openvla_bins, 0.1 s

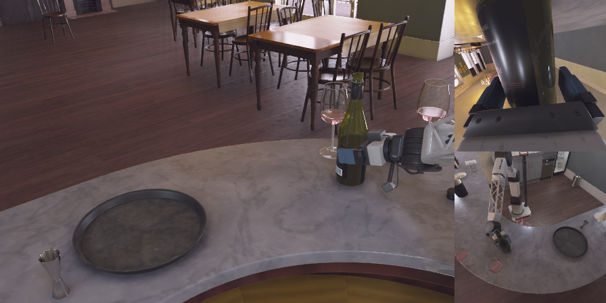R 338 -8 1171, -68 -3 74, -69 38 -62, 94. Camera 1709, -6 -88 -46

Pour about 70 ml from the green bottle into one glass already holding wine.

128 127 129 128 128 128 146
